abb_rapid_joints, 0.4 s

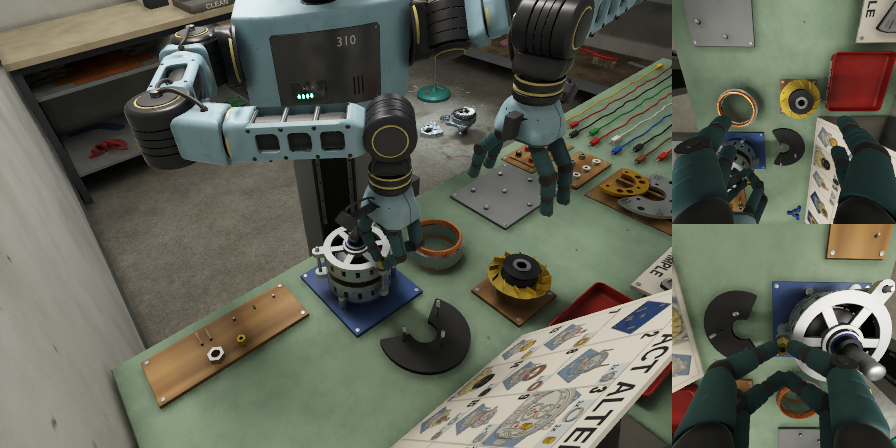R joints 91 8 -90 86 -89 90 48, 434 49 123, 0 0 -100, -86 -51 0, 6, tips 18 -12 129, 19 10 130, -19 5 127, -19 -4 127. L joints 127 59 -113 114 -70 91 80, 423 241 221, 0 0 -100, 87 49 0, 110, tips 19 63 131, 19 -63 131, -19 -63 131, -19 63 132. Torso joints 701. Base. Camera 917 -51 611, -76 3 -65, 11 99 -9
T_ROB_R: MoveAbsJ [90.9,7.5,-89.9,86.5,-89.1,90.4,48.1], vmax, fine, tool0;
T_ROB_R: g_MoveTo 5.6;
T_ROB_R: Set_thumb [18.1,-12.0,128.6];
T_ROB_R: Set_index [18.6,9.8,129.6];
T_ROB_R: Set_middle [-18.6,4.5,127.0];
T_ROB_R: Set_ring [-18.6,-4.3,127.4];
T_ROB_L: MoveAbsJ [126.9,59.3,-113.5,113.8,-70.2,91.0,80.4], vmax, fine, tool0;
T_ROB_L: g_MoveTo 109.9;
T_ROB_L: Set_thumb [19.1,63.2,131.4];
T_ROB_L: Set_index [18.6,-62.8,131.3];
T_ROB_L: Set_middle [-18.6,-62.7,131.4];
T_ROB_L: Set_ring [-18.6,62.5,131.6];
Set_torso [700.5];
Set_base [0.0,0.0,0.0];

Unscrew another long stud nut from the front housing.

T_ROB_R: MoveAbsJ [91.0,7.2,-89.7,86.1,-89.2,90.2,53.8], vmax, fine, tool0;
T_ROB_R: g_MoveTo 10.3;
T_ROB_R: Set_thumb [17.6,-15.4,128.8];
T_ROB_R: Set_index [18.6,13.1,129.7];
T_ROB_R: Set_middle [-18.6,8.9,127.1];
T_ROB_R: Set_ring [-18.6,-8.7,127.6];
T_ROB_L: MoveAbsJ [126.9,59.4,-113.5,113.9,-70.2,91.0,80.3], vmax, fine, tool0;
T_ROB_L: g_MoveTo 109.8;
T_ROB_L: Set_thumb [19.0,63.8,131.3];
T_ROB_L: Set_index [18.6,-63.6,131.3];
T_ROB_L: Set_middle [-18.6,-63.5,131.4];
T_ROB_L: Set_ring [-18.6,63.2,131.7];
Set_base [0.0,-0.2,0.0];
